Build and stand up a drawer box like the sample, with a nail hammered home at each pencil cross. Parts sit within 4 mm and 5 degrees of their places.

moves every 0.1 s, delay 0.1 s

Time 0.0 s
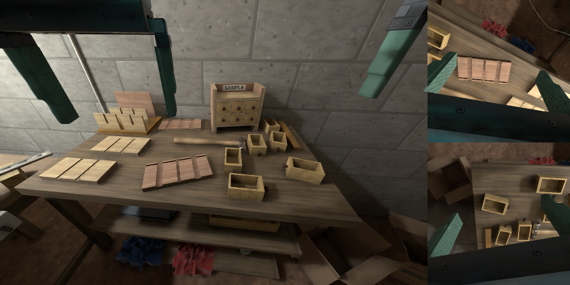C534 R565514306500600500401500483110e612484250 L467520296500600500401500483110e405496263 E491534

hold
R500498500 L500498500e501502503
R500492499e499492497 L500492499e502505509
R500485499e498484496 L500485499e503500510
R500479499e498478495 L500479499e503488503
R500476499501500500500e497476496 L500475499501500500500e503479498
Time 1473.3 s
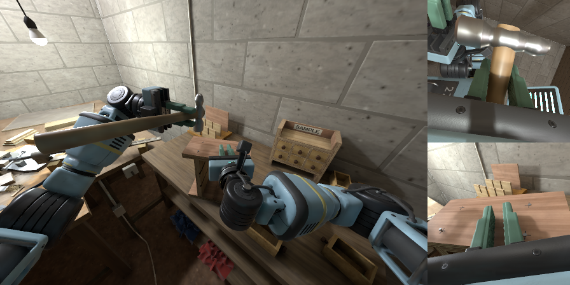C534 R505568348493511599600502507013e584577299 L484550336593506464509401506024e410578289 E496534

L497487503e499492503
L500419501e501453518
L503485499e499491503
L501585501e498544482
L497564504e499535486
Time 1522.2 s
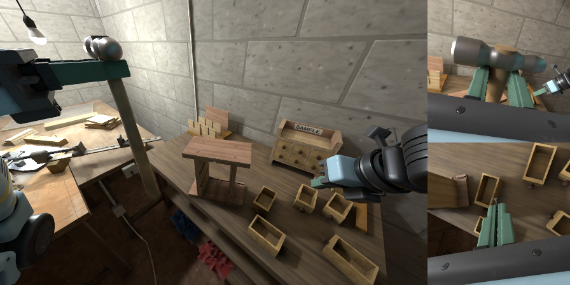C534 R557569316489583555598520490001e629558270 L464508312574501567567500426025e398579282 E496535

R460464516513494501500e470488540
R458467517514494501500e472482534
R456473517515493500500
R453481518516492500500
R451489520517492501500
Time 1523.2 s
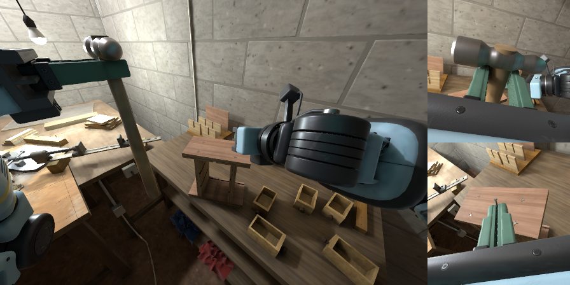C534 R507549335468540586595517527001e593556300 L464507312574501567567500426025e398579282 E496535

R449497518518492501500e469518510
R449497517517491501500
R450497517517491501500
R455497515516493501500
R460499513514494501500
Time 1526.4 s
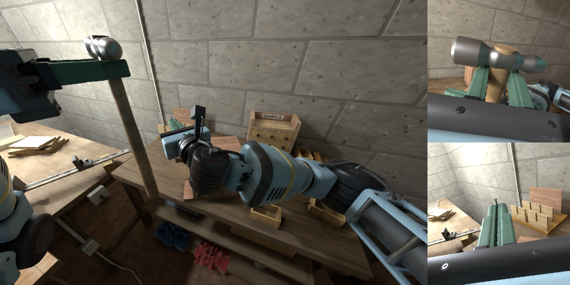C534 R466546349448497586586500552001e569565304 L464507312574501567567500426025e397579284 E496535

B501539455
B501538456
B501538456
B501537457
B501536459
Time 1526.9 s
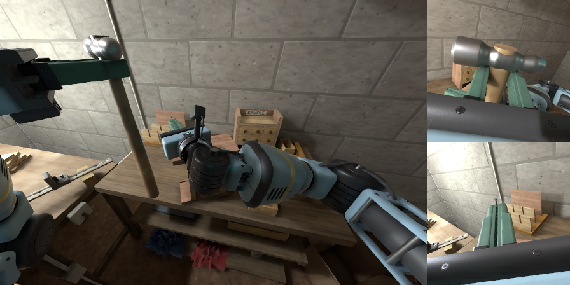C534 R466546349448497586586500552001e569565304 L464507312575501567567500425025e397579283 E496535

B501534461
B501532463
B500530465
B500528468
B500525471
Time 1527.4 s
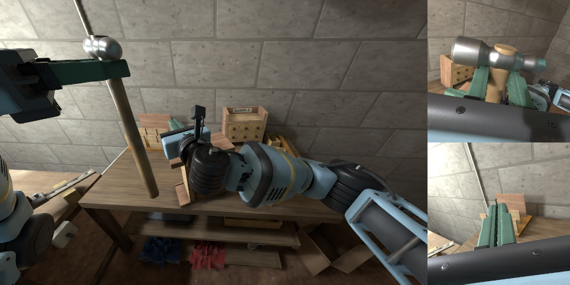C534 R466546349448497586586500552001e569565304 L464507312575501567567500425025e398579283 E496535

B501523473
B500520476
B500517481
B500514485
B500511488
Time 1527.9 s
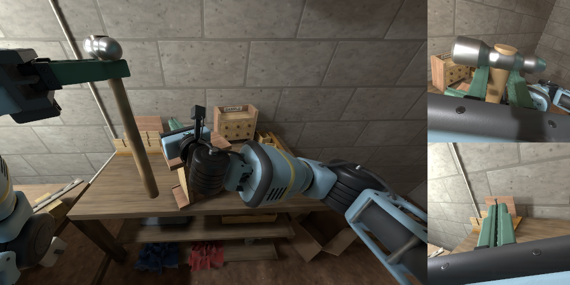C534 R466546349448497586586500552001e569565305 L464507312575501567567500425025e398579282 E496535

B500507491
hold
hold
hold
hold
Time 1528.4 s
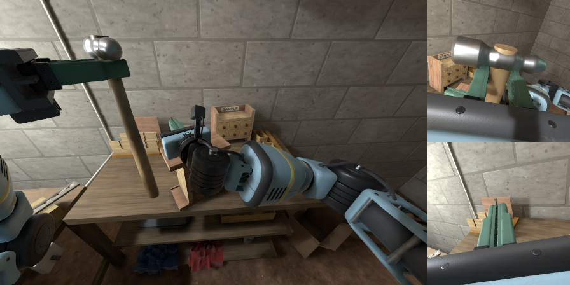C534 R466546349448497586586500552001e569565305 L464507312575501567567500425025e398579282 E496535

hold
L499502502497502499500
L499504505493503498500
L499506508489505496500
L499507510487506495500
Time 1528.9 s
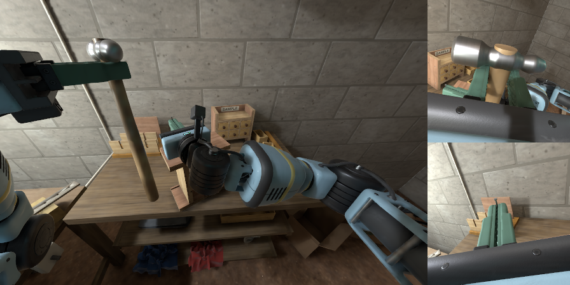C534 R466546349448497586586500552001e569565305 L464509313577504564564493424025e398580282 E496535

L498508512485507495500
L498508512485508495500
L498508512484508495500e507503502
L499508512484508495500e508502503
L499508512484507495500e506502503
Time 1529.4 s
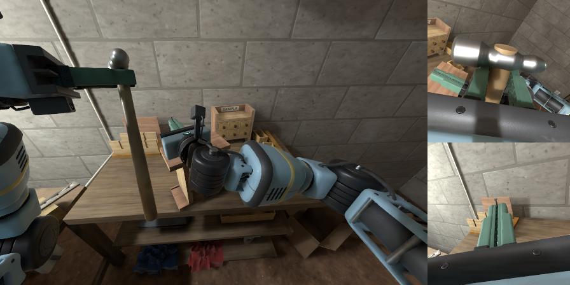C534 R466546349448497586586500552001e569565305 L463514320586513550551464422025e401581282 E496535

L498508512484507494500
L497507511484508494500
L498507511484508495500
L498507512484507495500
L498507511485507495500
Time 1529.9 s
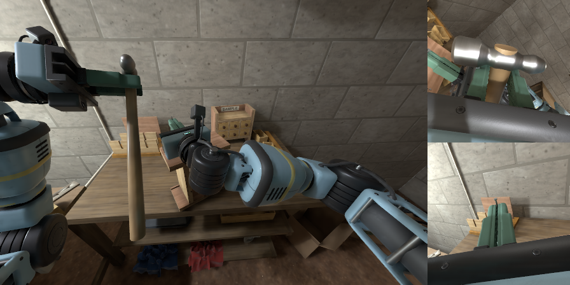C534 R466546349448497586586500552001e569564305 L462518326593516532535437431025e404581283 E496535

L498507511484507495500
L498507512484508495500
L497507512484508494500
L497507512484507494500
L497506511484507495500
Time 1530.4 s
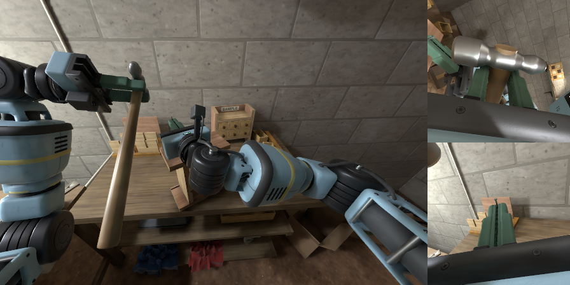C534 R466546349448497586586500552001e569564305 L460523333598513512517414452025e406581285 E496535

R500501499 L498506511484508495500
R502507494 L498506512484508495500
R505515489 L498506512484507495500
R507523485 L497505512484507495500
R505527484 L497506512484507495500
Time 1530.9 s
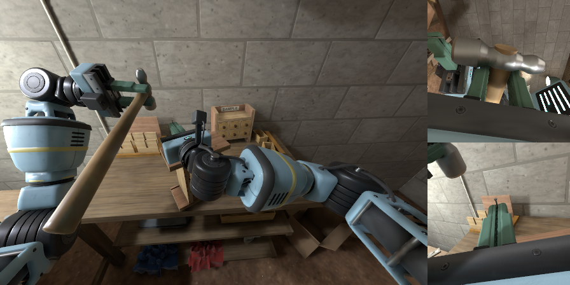C534 R467550346448497586586500552001e571569304 L459527339600505497504403476025e410578287 E496535

R500527494 L497505510485507495500
R495524505 L498504509487506495500
R493518510 L498503508490504497500
R494512509 L499502506493503498500
R497505505 L499500502496502499500
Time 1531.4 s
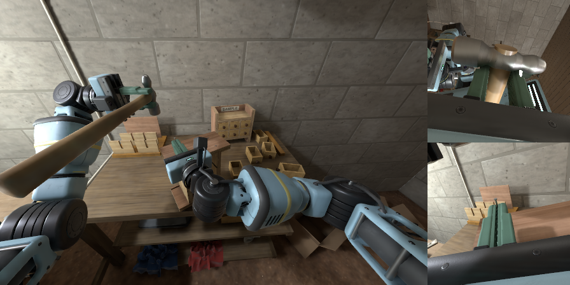C534 R466562346449497586586500551001e570575302 L457529344599495486495400500025e413575289 E496535

R499501501500499500500
hold
hold
R500500503498500499500
R500501505496500497500
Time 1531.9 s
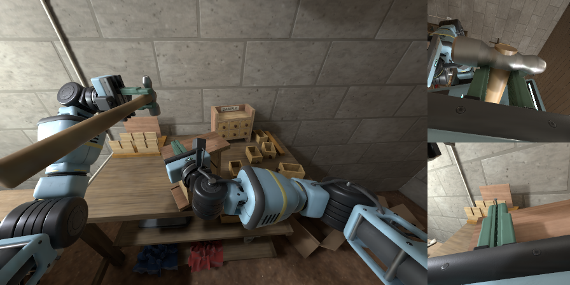C534 R465563347448498585585500552001e570575302 L457530344599494485495400502025e413575289 E496535

R500503505496500497500
R500505503497500498500
R500504502
hold
hold
